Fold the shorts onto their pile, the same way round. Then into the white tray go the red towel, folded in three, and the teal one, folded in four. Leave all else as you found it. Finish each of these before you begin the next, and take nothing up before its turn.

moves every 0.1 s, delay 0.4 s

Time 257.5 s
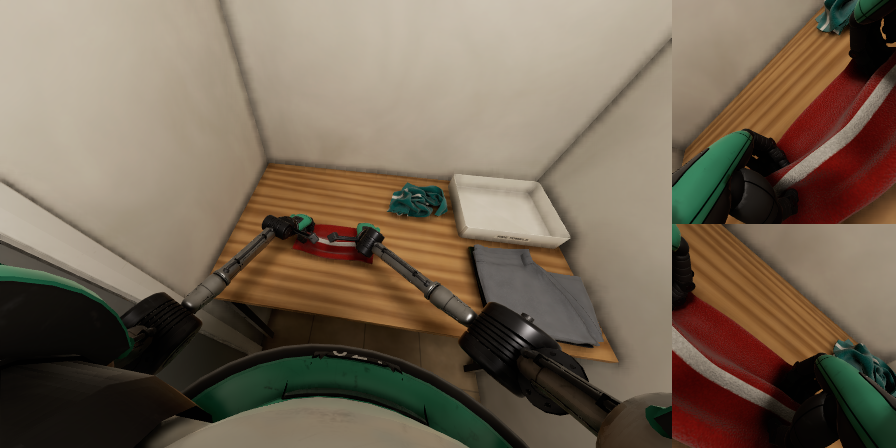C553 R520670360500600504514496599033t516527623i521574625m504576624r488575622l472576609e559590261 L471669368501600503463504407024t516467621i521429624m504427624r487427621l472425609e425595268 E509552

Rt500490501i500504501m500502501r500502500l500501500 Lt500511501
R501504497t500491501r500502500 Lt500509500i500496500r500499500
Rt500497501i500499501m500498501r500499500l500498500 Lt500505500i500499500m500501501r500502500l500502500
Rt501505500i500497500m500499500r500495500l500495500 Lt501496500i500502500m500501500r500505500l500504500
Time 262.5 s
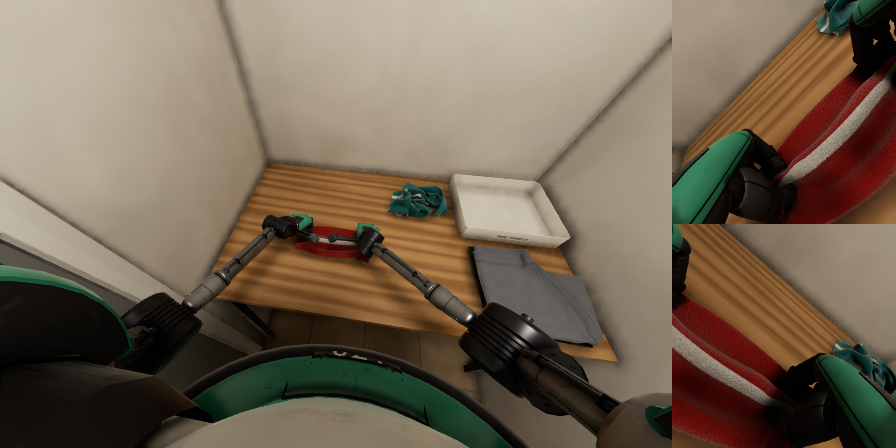C552 R520669360500600505514495599007t518540622i525562626m505563625r487558622l473558609e559590262 L472669369501600504462504407005t517460622i517439625m504441625r487445622l472445609e425595268 E509552

R501502496 L498502496i498525489m500512495
R501498496m501487495r500497499l500499500 L498499496
R501493496 L499494497r501502499
R501488497 L499489498500500500500t501464480
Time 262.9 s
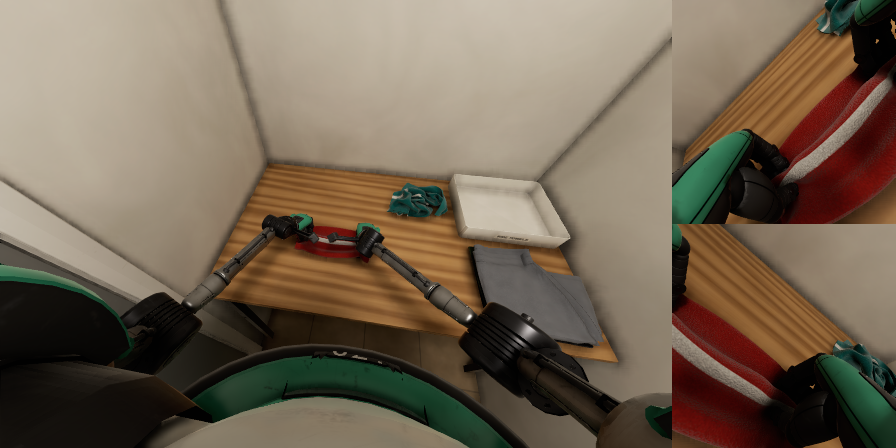C552 R520669360500600505514495599007t518540622i525562626m504562625r487558622l473558609e559590262 L472669369501600504463504407005t519460623i521440626m505441625r487446622l472445609e425595268 E509552

R501483498 L499484498
R500480499 L500481498501500500500
R501480499500499499500 L500480499i496526488m500513494r500502500l500501500
R501480499i494476490 L500480500501499499500
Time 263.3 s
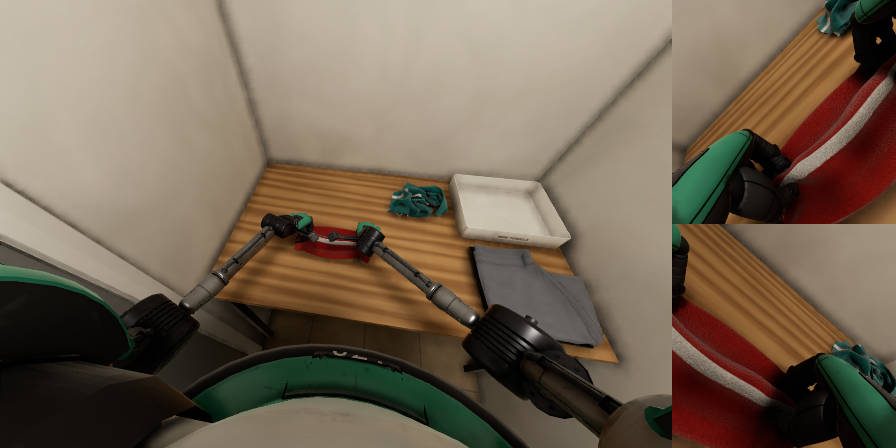C553 R520667359501600504514496599007t518540622i526562626m504562626r487556622l473557609e560591260 L471667368501600503463503407005t520461623i523440626m504441625r487446622l472446609e425595267 E509552

R501480500m500487494 L500480501t501464479
R501480500 L500481500
R501481501501499500500 L501481500501500500500
R502481501 L501481501502499500500
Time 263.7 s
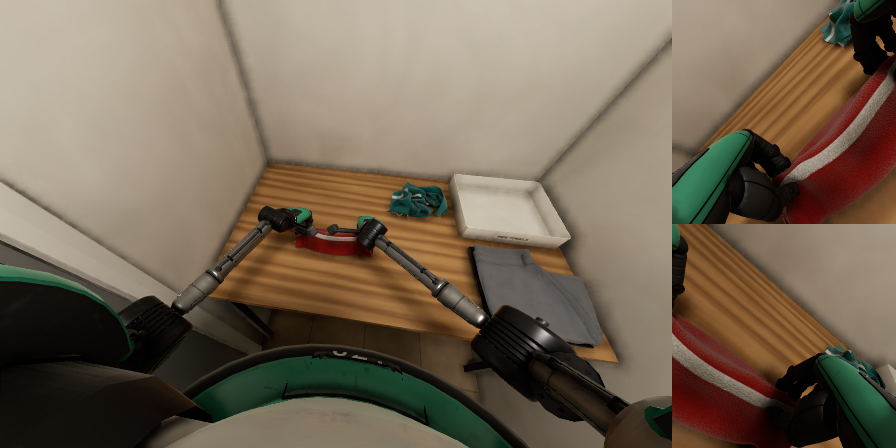C553 R521659360501600504513496599007t519540623i526562626m504562626r487556622l473557609e563590260 L471659368501600504462504407004t520460623i523440626m504442625r488447622l472446609e422594266 E509552

R503480501501499500500 L502482502
R503480502502499500500e499489515 L502482502501498499500
R503481503t503534481 L502481502501498499500
R503481503501499499500 L502481502501498499500
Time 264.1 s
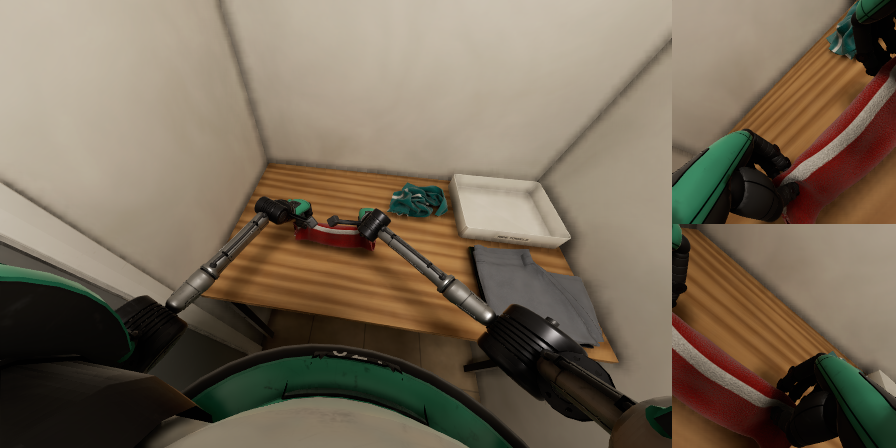C553 R521651361501600505513495599007t518540623i524562626m504562626r487556622l473557609e566590260 L472650369502600505463506407004t520460623i523440626m503442625r487447622l472447609e420594266 E509552

R504484502501499499500 L503483503502498500500
R503486502502499500500l500499500 L503486502
R502489501t503534480i495475489 L502490501501499500500
R502492500501499500500 L500493500
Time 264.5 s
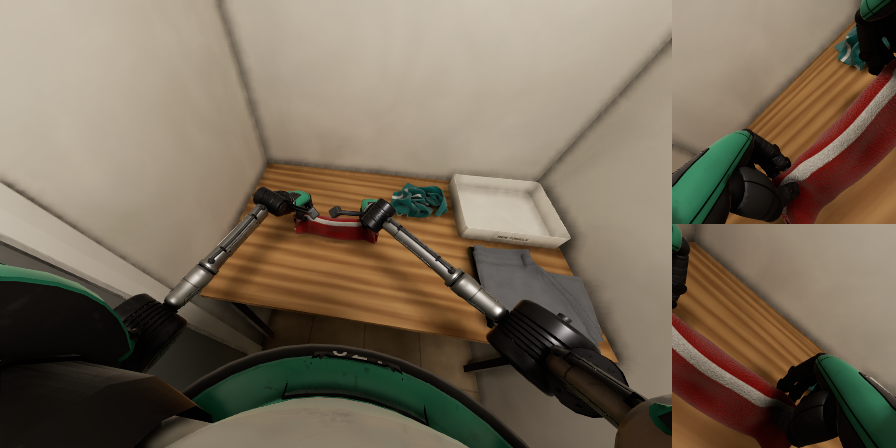C553 R522642363501600507512493599007t518541623i524563626m504562626r487556622l473557609e569588261 L473642371503600507466507406004t520460623i523440626m503442625r487447622l472447609e420593266 E509552

R501496499i493476490m501486494 L500496499
Rt500535480i489479491r500498500
hold
Ri490477491
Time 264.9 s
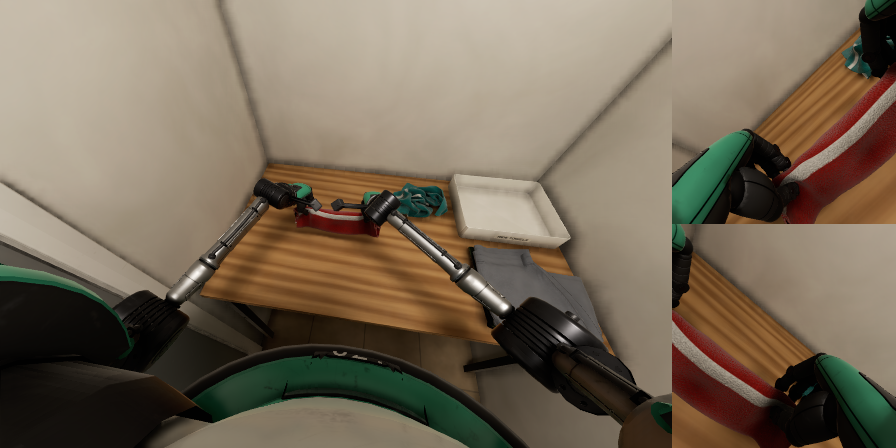C553 R523636364501600509510491599006t520540623i530561626m504562625r487556622l473556609e571587262 L474636373502600509468509406004t520460623i523440626m503442625r487447622l472447609e420593268 E509552

Rt502535480i492476490
hold
Ri493475490l500499500
Ri497474489
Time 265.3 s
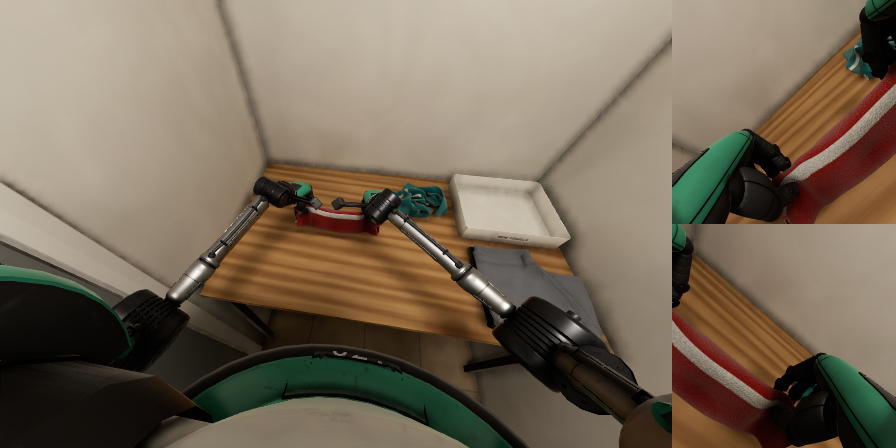C553 R523636365501600509510491599006t519540623i527562626m504560625r487554622l473556609e571587262 L474636373502600509468509406004t520460623i523440626m503442625r487447622l472447609e421593268 E509552

Rt504535480i499473489
hold
Rr501499500
Rt502536479
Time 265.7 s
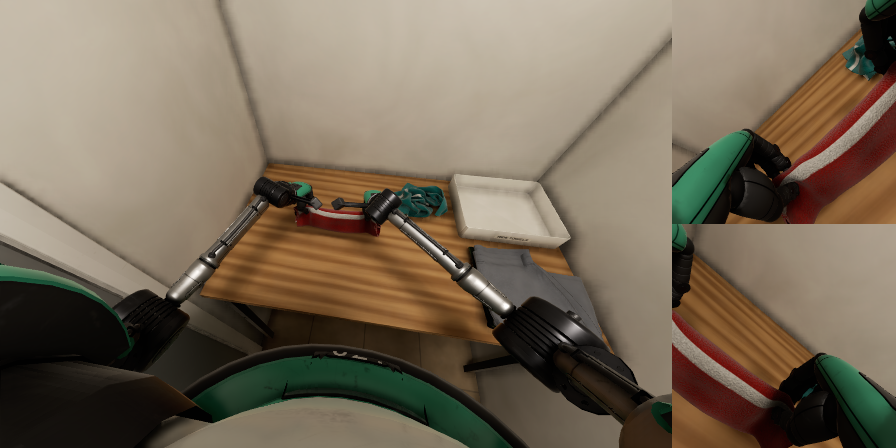C553 R523636365501600509510491599006t516541623i519563626m503560625r487554622l472555609e571587262 L474636373502600509468509406004t520460623i523440626m503442625r487447622l472447609e420593268 E509552

Rm501487495 L499500497
hold
Rr500499500
Rm500487494
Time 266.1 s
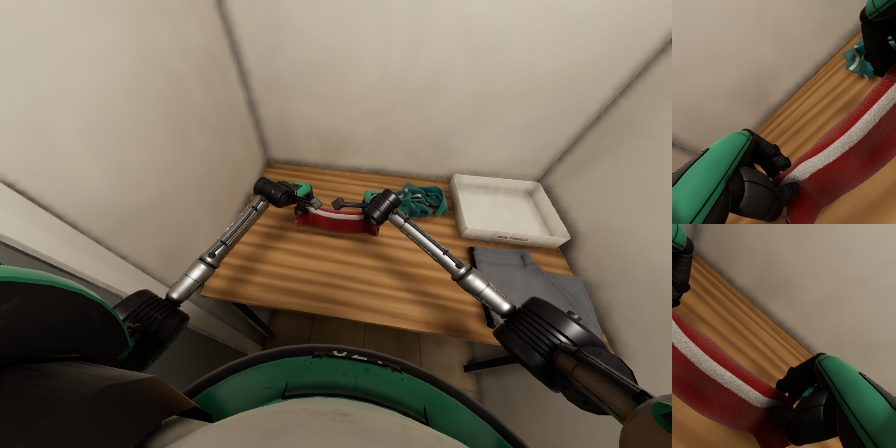C553 R523636365501600509510491599006t519540623i526562626m504560625r487554622l473555609e571587262 L474636373502600509468509406004t520460623i523440626m503442625r487447622l472447609e421593268 E509552

Rt501537479
hold
Rr500499499
Rl500499500
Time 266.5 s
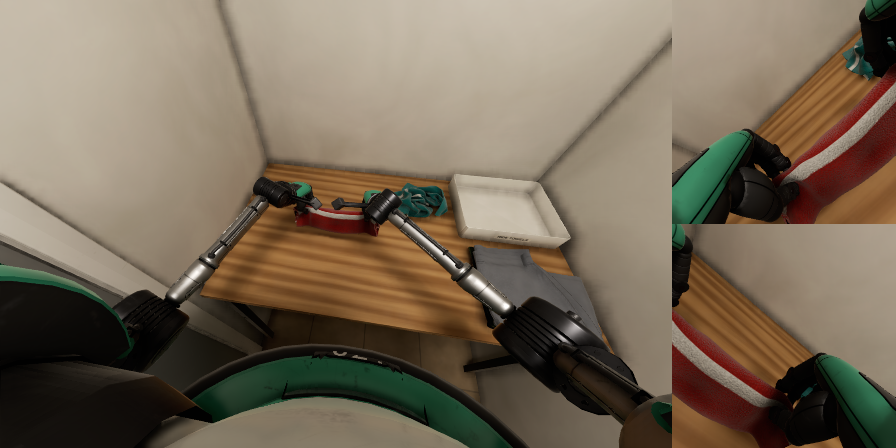C553 R523636365501600509510491599006t520540623i526561626m505560626r488554622l473555609e571587262 L474636373502600509468509406004t520460623i523440626m503442625r487447622l472447609e420593268 E509552

hold
Rr500499500
hold
R502499499 L502500499
R506497501 L505498501501499499500
R512494504501499500500 L510495503
R517492507 L516492505
R521490510501499500500 L521489506501499500500
R525488512501498500500 L524488508
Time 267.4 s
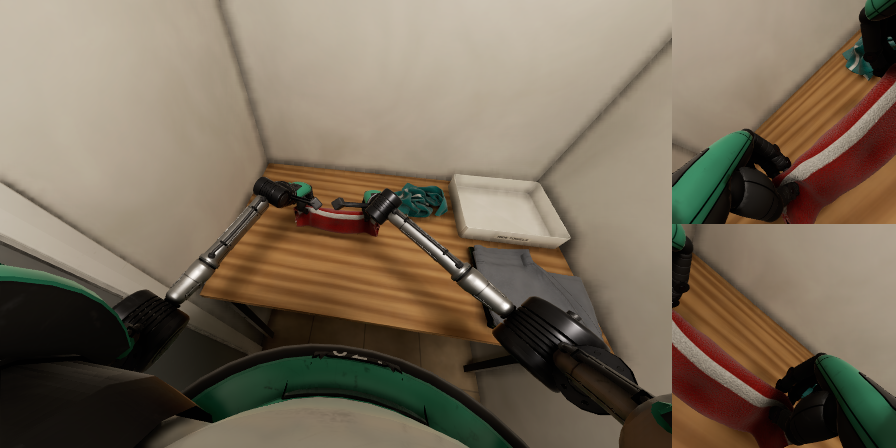C553 R524636365501600509510491599006t520540623i526562627m504560626r488553622l472554609e571587262 L474636373502600509468509406004t520460623i523440626m503442625r487447622l472447609e421593268 E509552

R527487514501498500500 L526487509501498500500
R527487514501498500500 L526486509502498500500
R527486513 L526486509502499499500e526485529
R526486513502499500500 L526486509502499499500e520479534
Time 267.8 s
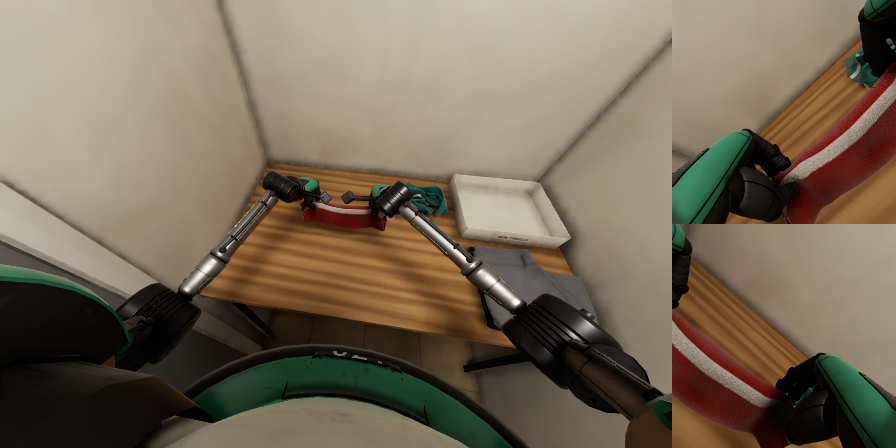C553 R530632369501599510509490599006t520540623i526562627m504560626r488553622l472554609e575585263 L481632376503599510469510406004t520460623i523440626m503442625r487447622l472447609e426593271 E509552

R526486513502498500500 L525486510e517475536
R527487513 L524485510501498500500e518472535
R527486513501499500500 L525486509501498499500e524473531
R526486512501498500500 L526485509502498499500e531476525
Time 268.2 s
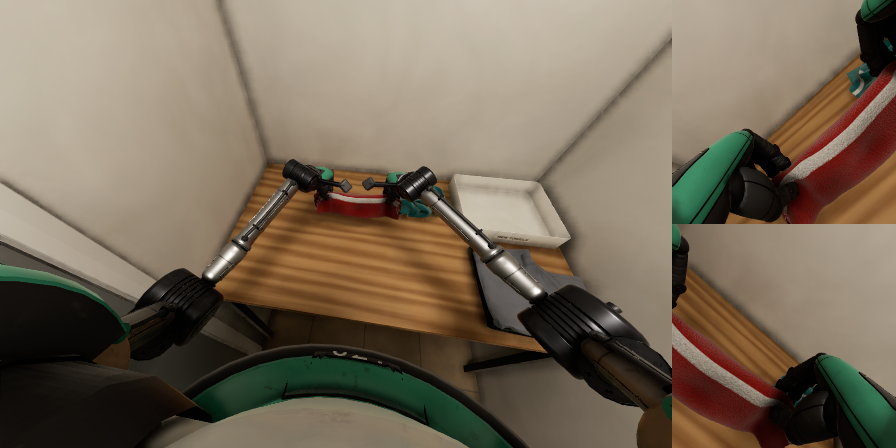C553 R542626375501599511506489599006t520540623i526562627m504560626r488553622l472554609e579581265 L492627381503599511471512405004t520460623i523440626m503442625r487447622l472447609e434590278 E509552

R527486512502498500500 L526486509r500502499
R527487512t501537479 L526486508501499500500
R525486512501498500500 L526486508501499499500
R523483513502497501500 L527484508502499499500
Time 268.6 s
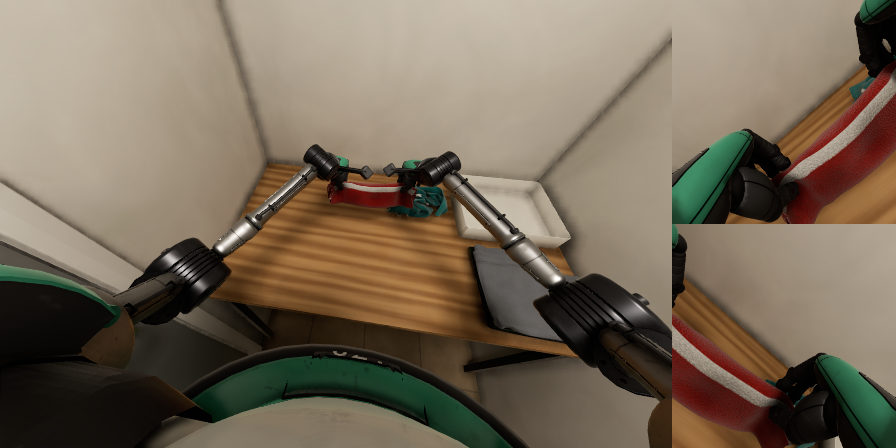C553 R553620382501599513504487599006t520540623i526562627m504560626r488553622l472554609e584576267 L504621385504599513473513405004t520460623i523440626m503442625r487447622l472447609e437583288 E509552

R522481513503497501500m501486494 L529481507503499499500
R520480513503497500500 L530479506503500499500e536461520
R516479511503497500500i494473488 L530478504503501498500e532457520
R511478510504497500500r500499500 L527476504e534456515
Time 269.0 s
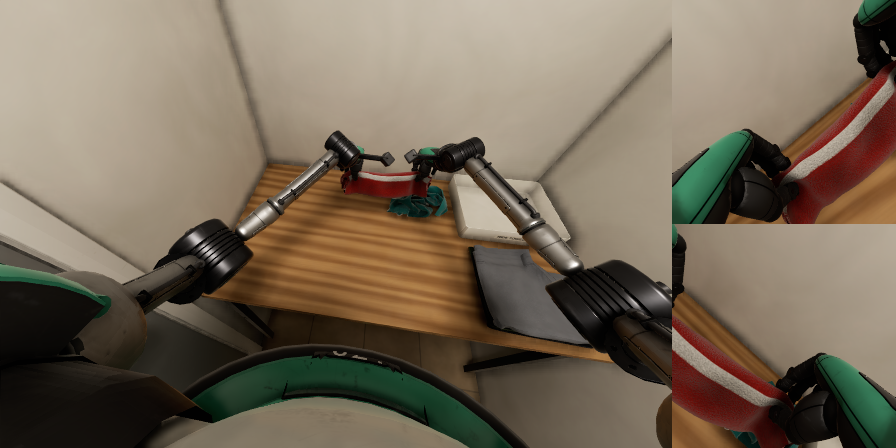C553 R565615389501599515501485599006t520541623i526562627m504560626r488553622l472554609e586571270 L515615391504599514475515404004t520460623i523440626m503442625r487448622l472447609e448577293 E509552

R505478508504496500500 L526477500503501497500e536461509
R499479506504496500500i499471488 L522479496e532468505
R494481503 L518481493503503497500e527474503
L514482491e523480501
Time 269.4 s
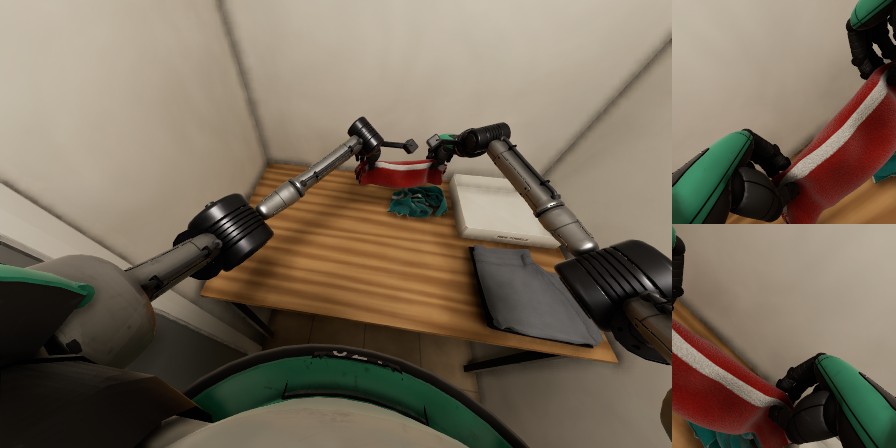C553 R576609396500599516499484599005t519541623i524563627m505560626r488553622l472554609e586565274 L527609395504599516476517404004t520460623i523440626m503442625r487448622l472447609e457567299 E509552

hold
Rt503537478l500499500
hold
R483483498
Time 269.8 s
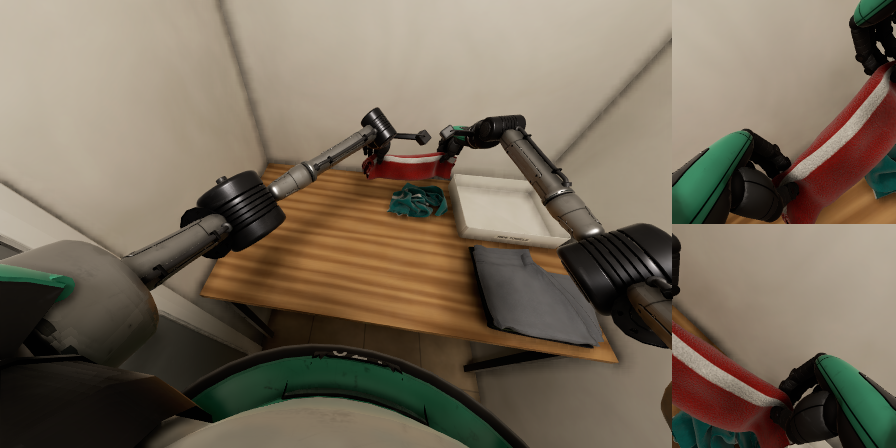C553 R583606399500599517498483599005t518541623i521563627m504559626r487552622l472554609e585561277 L532606398504599516478517404004t520460623i523440626m503442625r487448622l472447609e462560301 E509552

hold
hold
hold
R483482498 L513482489
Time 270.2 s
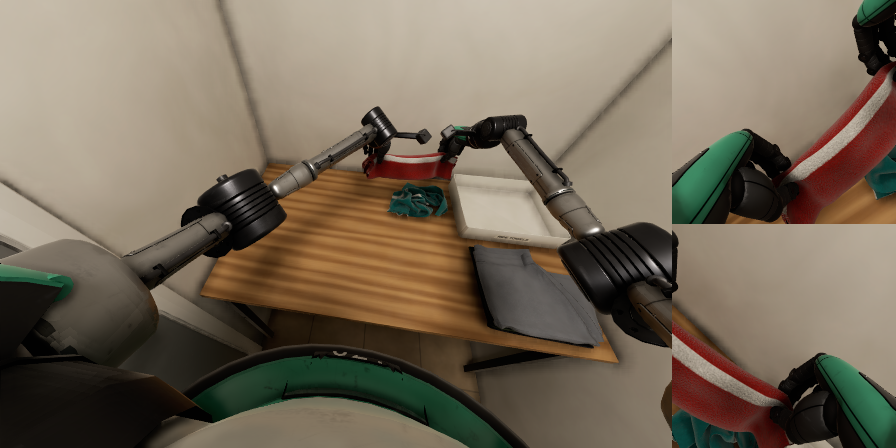C553 R583606399500599517498483599005t518541623i522562627m504559626r487552622l472553609e586561277 L532606398504599516478517404004t519460623i523440626m503442625r487448622l472447609e463560301 E509552

R482482498
L513482489
R484483498504496501500
hold
hold
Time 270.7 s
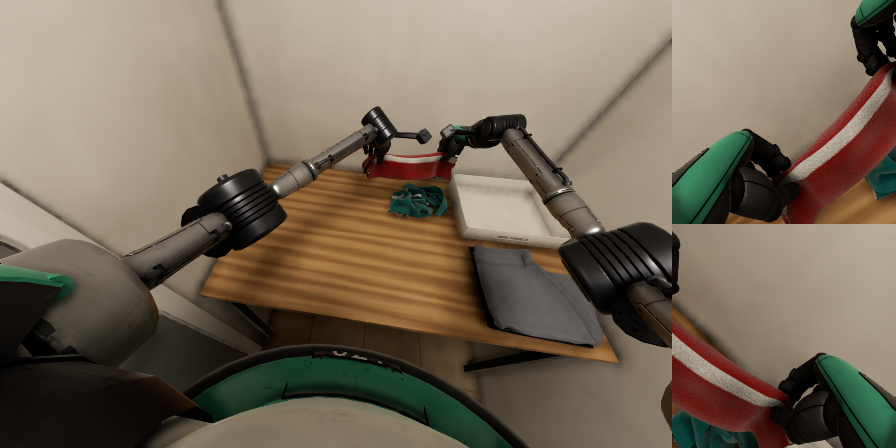C553 R583605399500599517498483599005t518541623i522562627m504559626r487552622l472553609e586561277 L533606398504599516478517404004t519460623i523440626m503442625r487448622l472447609e463560301 E509552

hold
hold
hold
hold
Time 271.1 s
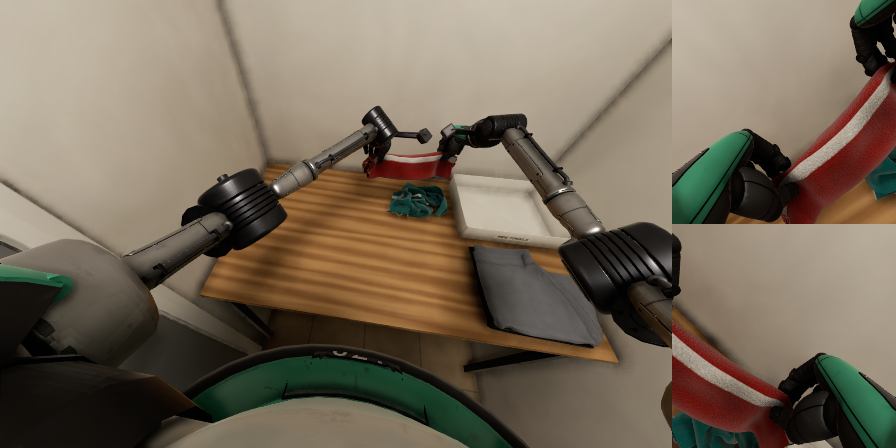C553 R583605399499599517498483599005t518541623i522562627m504559626r487552622l472553609e586561277 L533605398504599516478517404004t519460623i523440626m503442625r487448622l472447609e463559301 E509552

hold
R484483498
R485482498e475491516
R486480499505497500500e470495517
R484482499e468495518
R487480500505497499500e470491519
R490479500e472488519
R491477501506498499500e473487519
R492476501e474485519
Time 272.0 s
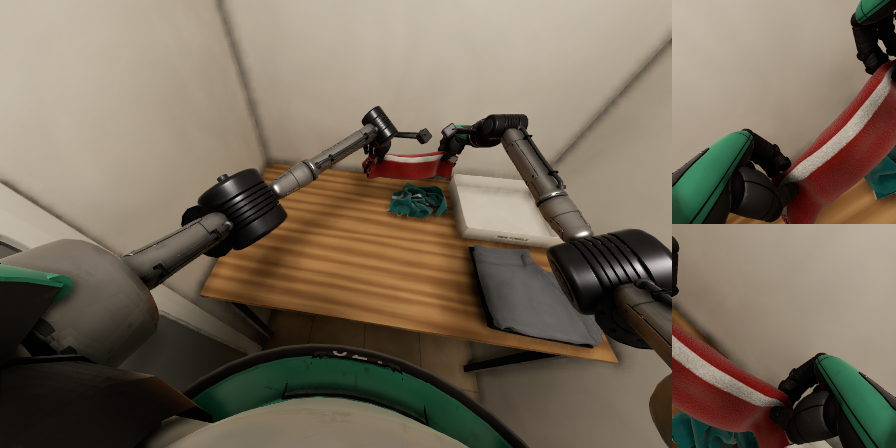C553 R583605399499598517498483598005t518541623i522562627m504559626r487552622l472553609e583564277 L533606398504599516478517404004t520460623i523440626m503442625r487448622l472447609e463559301 E509552

R494476501506499499500e476482519
R496475501e482479518
hold
hold
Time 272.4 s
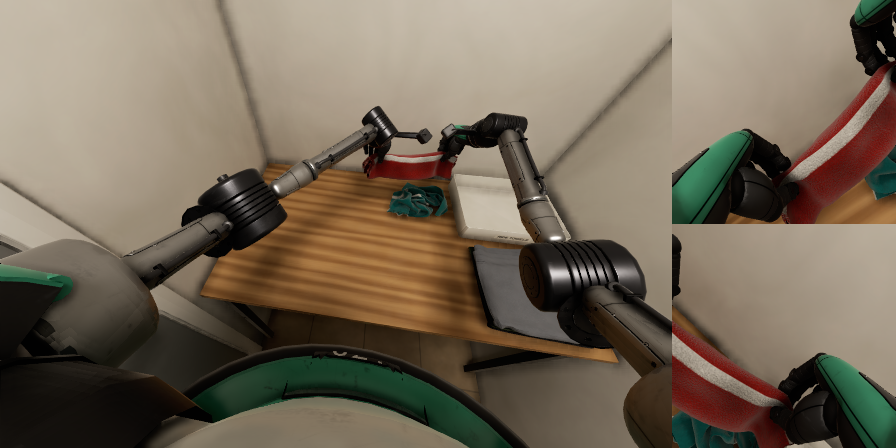C553 R583605399500599517498483598005t518541623i522562627m504559626r487552622l472553609e576568278 L533605398504599516478517404004t520460623i523440626m503442625r487448622l472447609e463559301 E509552

hold
hold
hold
hold
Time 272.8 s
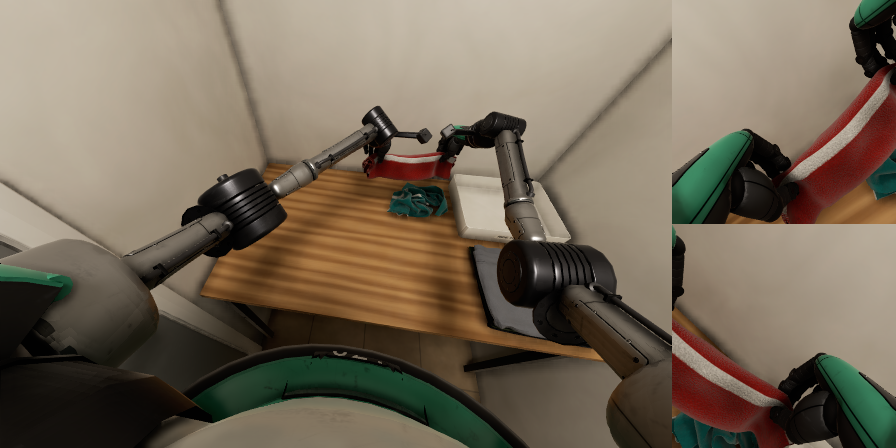C553 R582605399499599517497483599005t518541623i522562627m504559626r487552622l472553609e570570279 L533605398504599516478517404004t519460623i523440626m503442625r487448622l472447609e463559301 E509552

B501496499
B504487495
B508475491
R503477502 B512464486
B515454483
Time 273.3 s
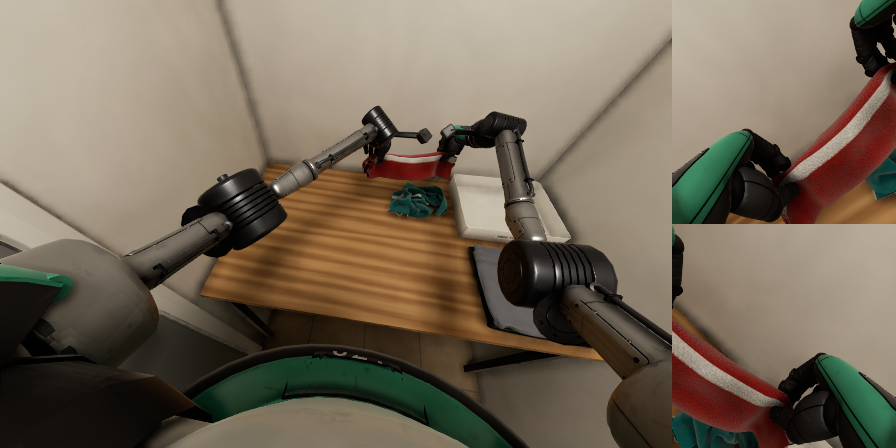C553 R582605399499599517498483599005t518541623i522562627m504559626r487552622l472553609e570570279 L533605398504599516478517404004t519460623i523440626m503442625r487448622l472447609e463559301 E509552

B517447480
B518442478
B519439477
B519438477
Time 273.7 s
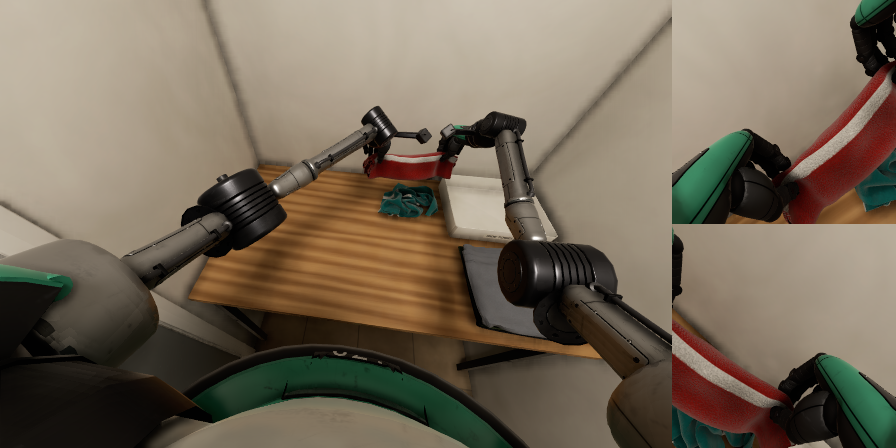C552 R583604399500599517498483599005t518541623i522562627m504559626r487552622l472553609e572570280 L533605398504599516478517404004t520460623i523440626m503442625r487448622l472447609e465559302 E509552

B518440478
B517445479
B515452481
R495483502504500499500 L504489494 B511461483
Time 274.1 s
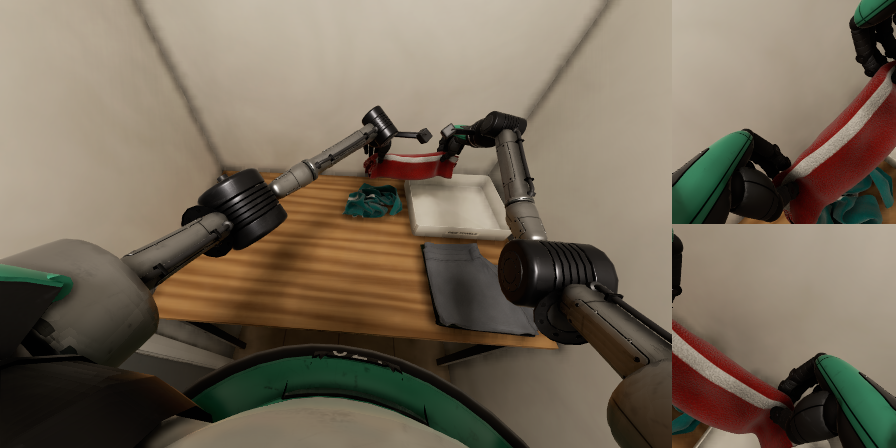C553 R582605399500599517498483599005t518541623i522562627m504559626r487552622l472553609e570569279 L533605398504599516478517404004t520460623i523440626m503442625r487448622l472447609e463559301 E509552

R497521499495501501500 L481516508498497502500 B508471488
R496531506493501501500 L479523517496496502500i496527488 B507482494
R497521508 L486516515
R497505505499501499500r500498499 L495505507500499499500
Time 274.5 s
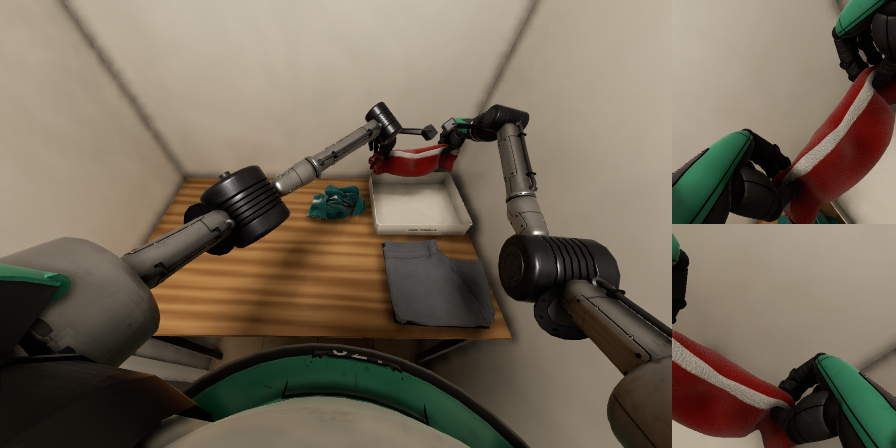C552 R582597405500597523497477597005t518541623i522562627m504560626r487553622l472553609e569566287 L537600400507598519475521405004t520460623i523440626m503442625r487448622l472447609e465557307 E509552

Rm500486493 L497497498t501464479
hold
Rr500499500
Rt504538478 Ll500501500
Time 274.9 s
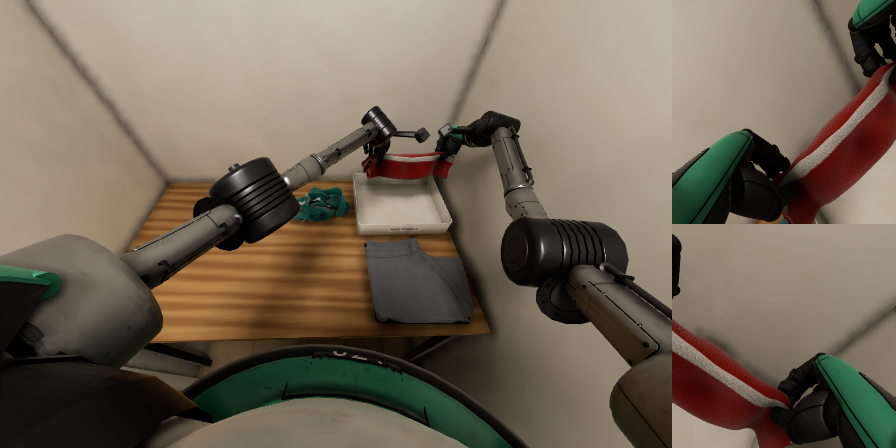C552 R583606405499599517498483599005t518540623i522562627m504559626r487553622l472553609e569562289 L533606404503599516478517404004t520460623i522440626m503442625r487448622l472447609e469554306 E509552

L501503504
hold
R498499500
hold
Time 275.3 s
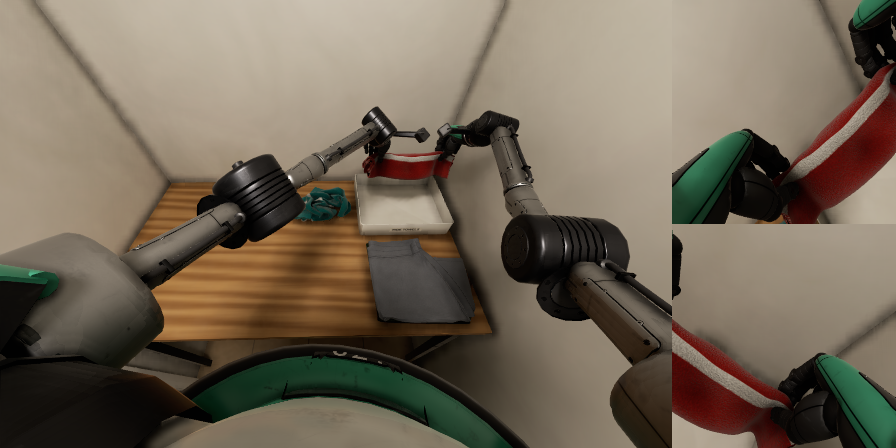C551 R584604406500598518498482598005t517541623i521562627m503559626r487552622l472553609e571562293 L534604405505598518478519404004t519460623i522440627m503442625r487449622l472447609e473553309 E509552

hold
hold
hold
E489497
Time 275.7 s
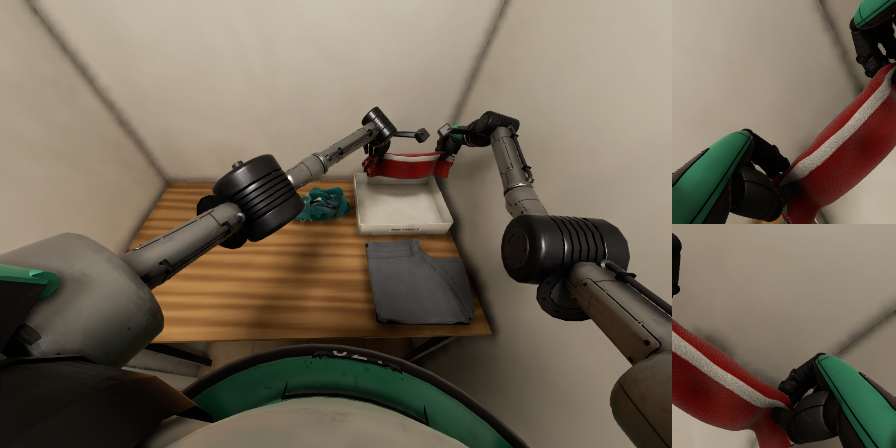C552 R583606406500598517498483598005t517541624i521562627m503559626r487552622l472553609e570561290 L534606405504598517478518404004t519460623i522440627m503442625r487448622l472448609e472553307 E509552

E466493
E444489
E438489
E454492
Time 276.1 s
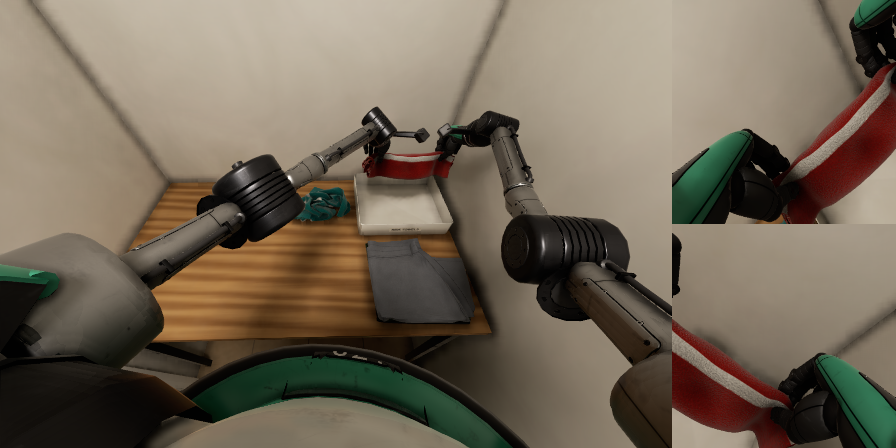C551 R583605406500598518498482598005t517541623i521562627m503559626r487552622l472553609e570561291 L534605405504598518478518404004t519460623i522440627m503442625r487449622l472448609e472553308 E509552

hold
hold
R500500500
hold
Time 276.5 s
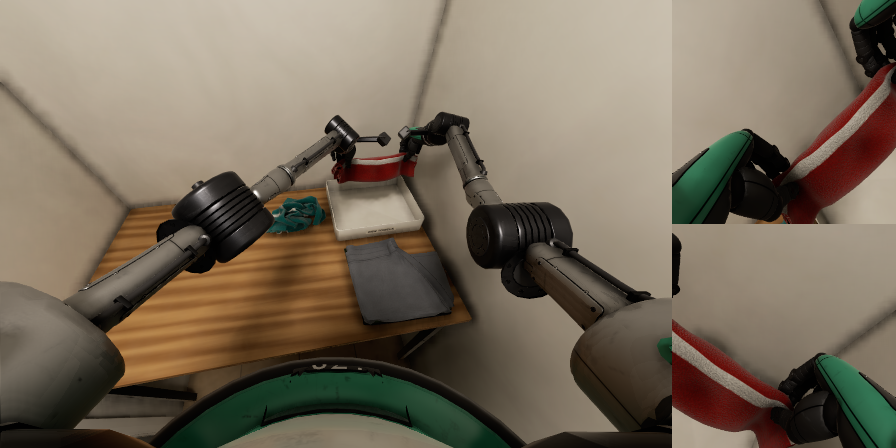C549 R551606418497598517480482596005t517541624i521562627m503559626r487552622l472553609e559562303 L502606408501598518496518402004t519460623i522440627m503442625r487449622l472448609e459554301 E498550

hold
hold
hold
R501500500 L501500500
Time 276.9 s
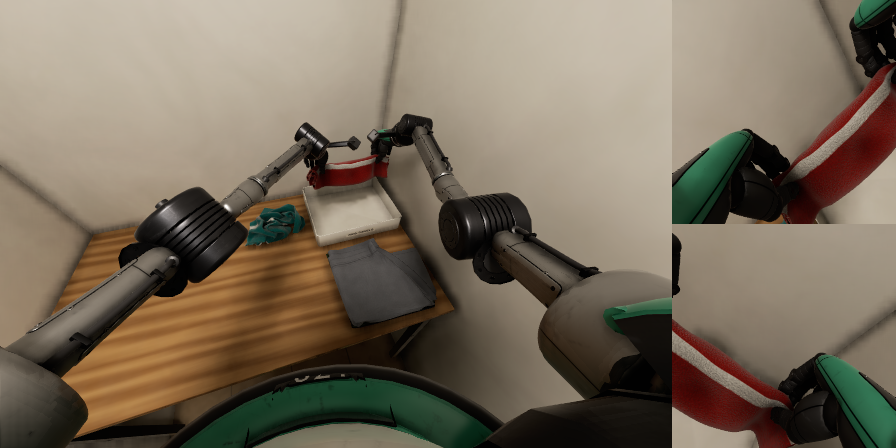C549 R535606422495598517472482594005t517541624i521562627m503559626r487552622l472553609e552562307 L487606408500598518505518402004t519460623i522440627m503442625r487449622l472448609e453554297 E493549

R503500500 L502500500
R505500500501501501500 L504500500501501500500
R506500499502501501500 L506500499502501500500
R506500499 L506500499e499498501
R505500500502501500500 L505500499501501501500e500496501
R504500500 L504500500501501501500e500496500
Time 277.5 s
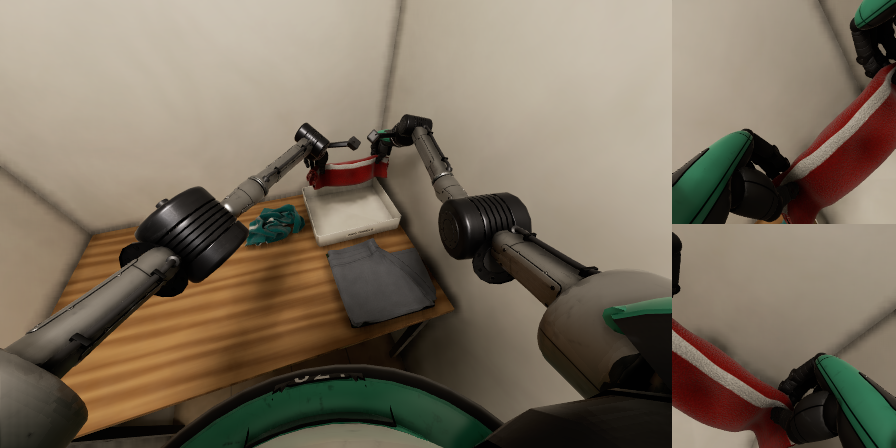C549 R535606422495598517472482594005t517541624i521562627m503559626r487552622l472553609e552562308 L487606408500598518505518402004t519460623i522440627m503442625r487449622l472448609e454554298 E493549

R503500499 L503500500501501500500
R502500500
hold
hold
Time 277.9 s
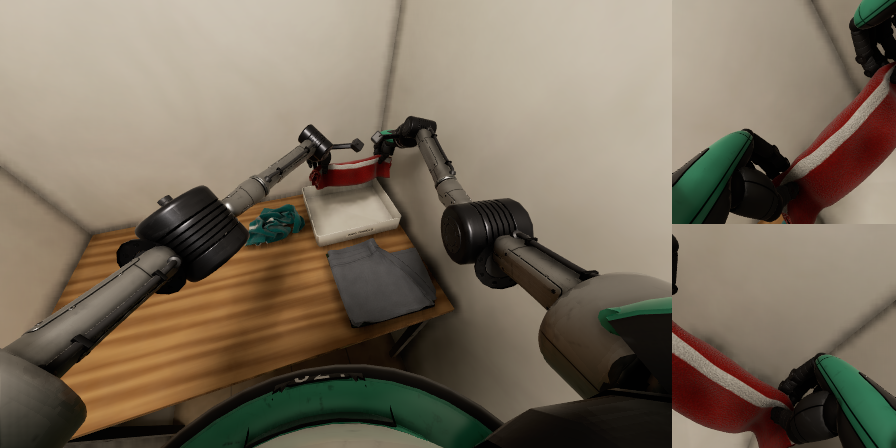C549 R537606422494598520473480594005t517541623i521562627m503559626r487552622l472553609e554565306 L490606408499598520503520402004t519460623i522439627m503442625r487449622l472448609e454553298 E493549

R500499499
hold
hold
hold
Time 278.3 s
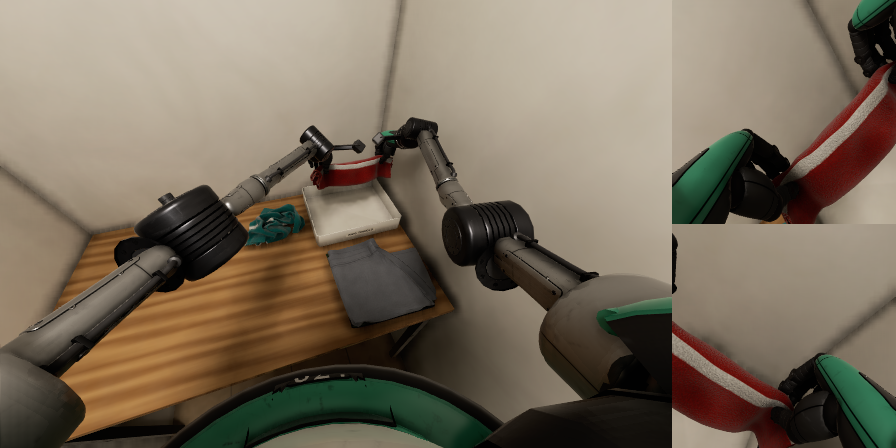C549 R538607422495598520474479594005t517541623i521562627m503559626r487552622l472553609e554565306 L491607408499598521502521402004t520460623i522439627m503442625r487449622l472448609e454553298 E493549

hold
R501500501 L500500500
L500500501
hold
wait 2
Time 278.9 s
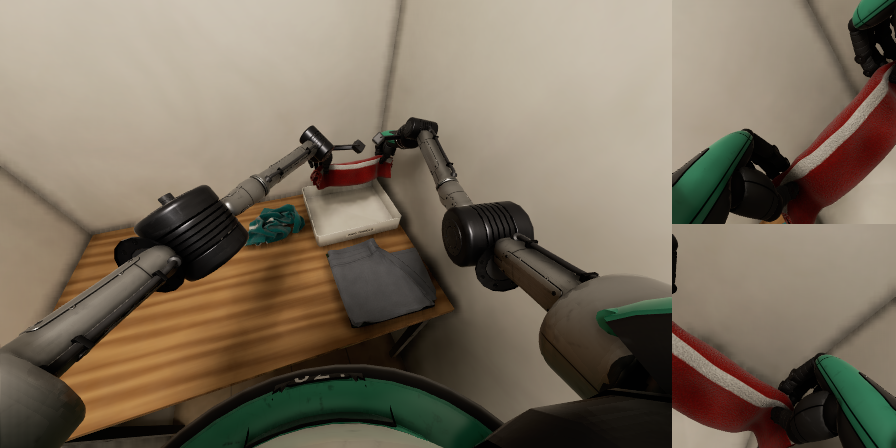C549 R538606422495598520474479594005t517541623i521562627m503559626r487552622l472553609e554565306 L491607408499598521502521402004t520460623i522439627m503442625r487449622l472448609e454553298 E493549

R500500500
hold
hold
R500500500 L500501499
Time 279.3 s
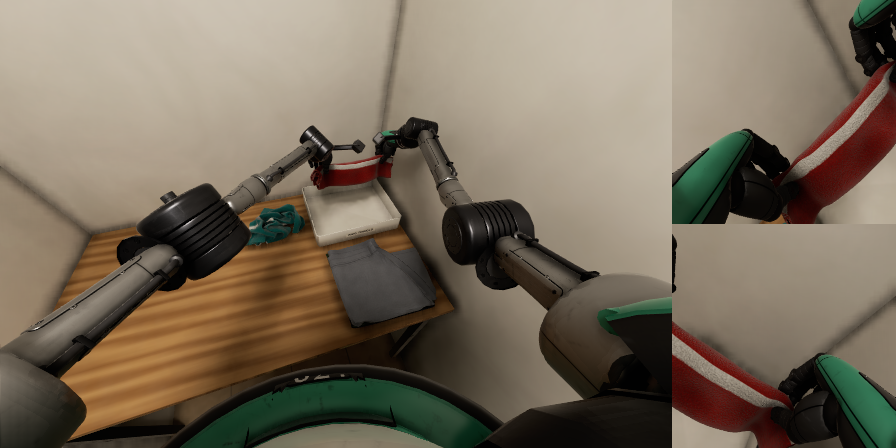C549 R539607422495598520474479594005t517541623i521562627m503559626r487552622l472553609e554565306 L491607408499598521502521402004t520460623i522439627m503442625r487449622l472448609e454552298 E493549

R500504500e500505500 L500505499e501507499
R500510500e501512500 L500510500e502514499
R500517499e501520500 L501517500e502521499
R500521500e500524500 L500521500e501525499
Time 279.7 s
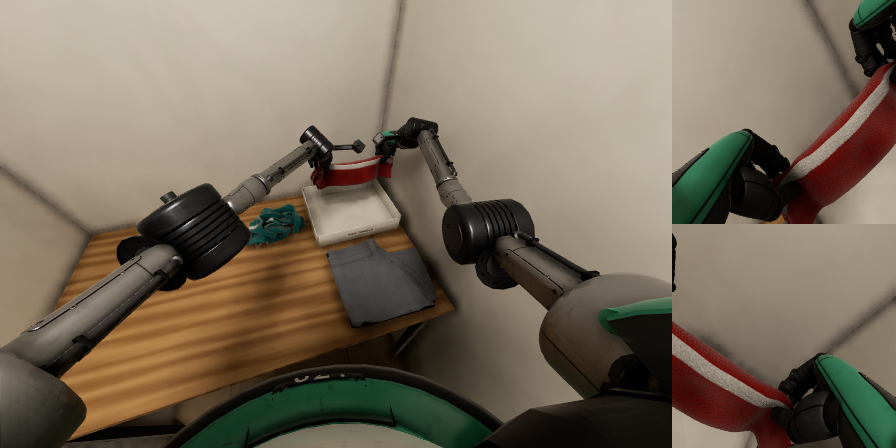C549 R539607422495598520474479594005t517541623i521562627m503559626r487552622l472553609e554564306 L491607408499598521502521402004t520460623i522439627m503442625r487449622l472448609e455552298 E493549

R500525500e500524500 L500525500e502526499
R500524500e500523500 L500524500e502524500
R500521500e501522500 L500521500500500500500e500523501
R500519500e501523501 L501519500e499524501
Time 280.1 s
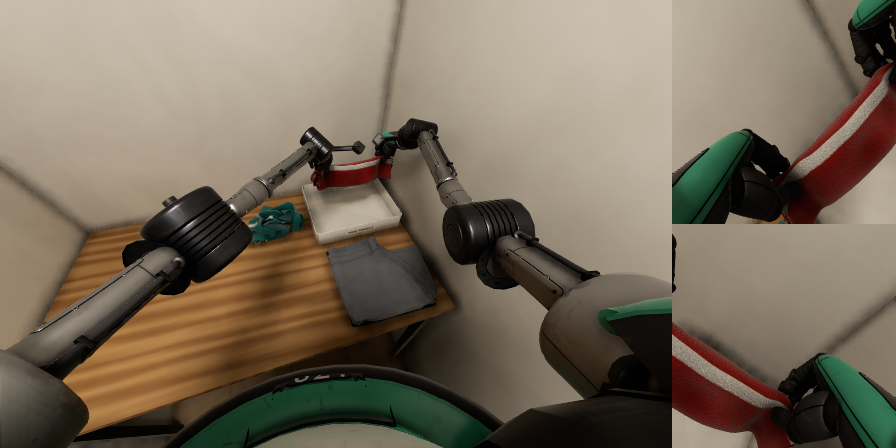C549 R539607422495598520474480594005t517541623i521562627m503559626r487552622l472553609e554565306 L491607408499598521502521402004t520460623i522439627m503442625r487449622l472448609e455554297 E493549

R501520500e501525500 L500520500e498526501
R500520500e501526500 L500521500e497528501
R500519500e501526500 L500520500e496528501
R500520500e501526500 L500520500e496528501
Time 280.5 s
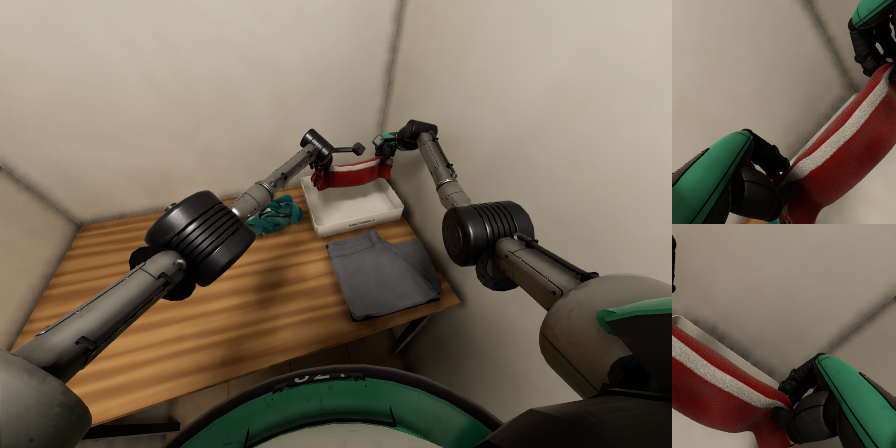C549 R539609421495598520474479594005t517541623i521562627m503559626r487552622l472553609e554565305 L491609407499598521503521402004t520460623i522439627m503442625r487449622l472448609e456555296 E493549

R500520500e501526501 L500520500e497528501
R500519499e501526501 L499519499e496529501
R500519500e501525501 L500519499e497528501
R500518500e501525501 L500518500e497526501
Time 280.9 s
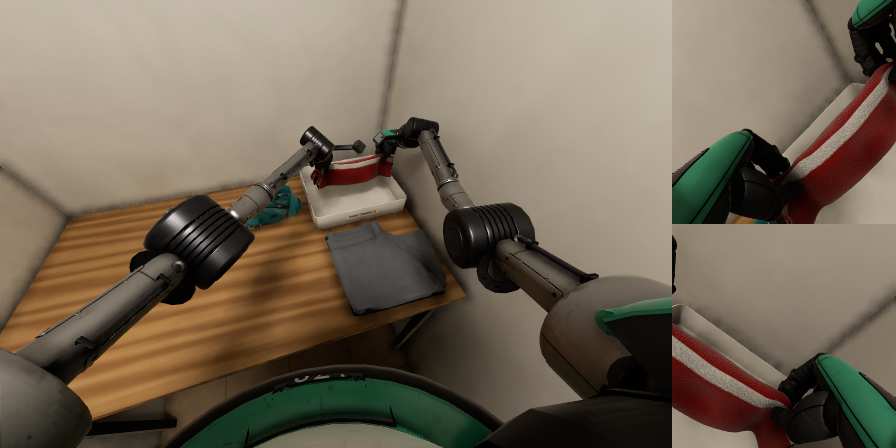C550 R539609420495598520474479594005t517541623i521562627m503559626r487552622l472553609e555567304 L491609405499598521503521402004t520460623i522439627m503442625r487449622l472448609e455558295 E493549

R500519499e501526501 L500519500e498527501
R500519499e501526501 L500519500e498527501
R500518500e502525501 L501519499e498528501
R500517500e502525502 L500517499e498528501
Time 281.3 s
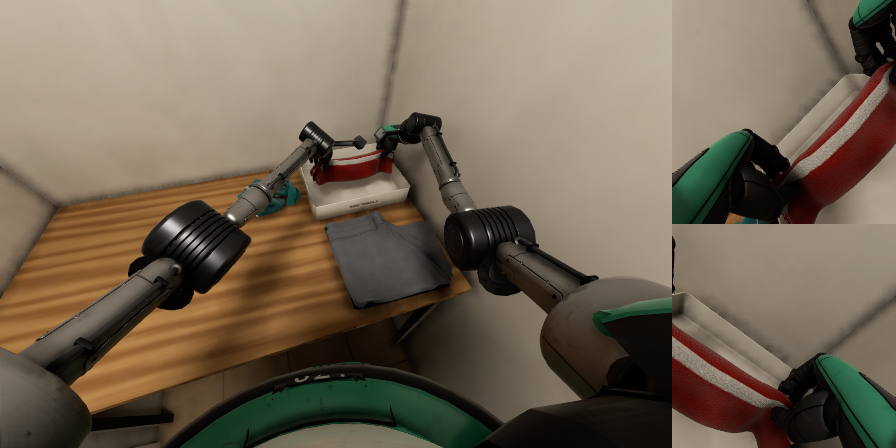C551 R539608418495598520474479594005t517541623i521562627m503559626r487552622l472553609e556569302 L491608403499598521503521402004t519460623i522439627m503442625r487449622l472448609e454561293 E493549

R500517500e502526501 L500517500e498528501
R500515500e502526501 L500516500e499529501
R500512500e503526502 L499512500e499529501
R500506500e503518501 L500506500e500520500
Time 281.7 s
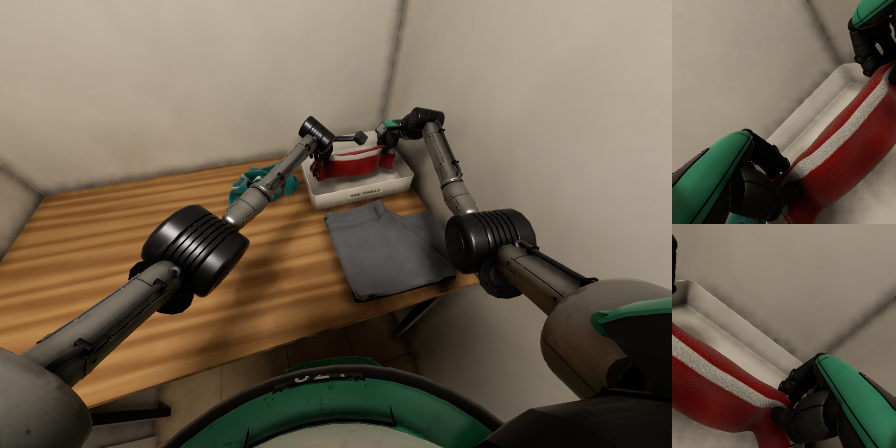C553 R539608415495598520474479594005t517541623i521562627m503559626r487552622l472553609e557571300 L492608401499598521503521402004t520460623i522439627m503442625r487449622l472448609e453563291 E493549

R500500499 L500501500e502508500
R500497499
hold
hold
